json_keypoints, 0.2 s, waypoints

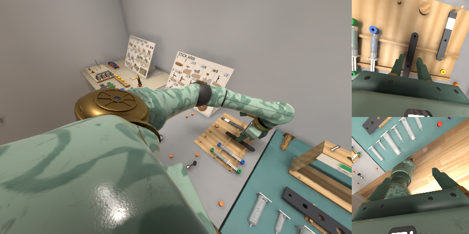R 346 -222 330, -1 0 -100, 0 -100 0, 110. L 557 249 44, -10 25 -96, 94 33 -1, 34. Base. Head 66 46. Camera 124 74 534, 28 64 -72, 91 -41 0
{"right": {"points": [347.1, -222.1, 449.8, 346.4, -157.1, 329.8, 346.5, -287.1, 329.7]}, "left": {"points": [569.1, 219.6, 160.0, 582.9, 257.9, 43.9, 532.1, 240.3, 44.5]}, "base": [0.0, 0.0, 0.000], "head": [1.151, 0.800]}

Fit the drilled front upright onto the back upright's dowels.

{"right": {"points": [347.0, -222.1, 449.9, 346.3, -157.1, 329.9, 346.4, -287.1, 329.9]}, "left": {"points": [567.2, 220.2, 147.8, 582.3, 258.1, 31.8, 531.5, 240.7, 31.9]}, "base": [-0.1, 0.2, 0.000]}
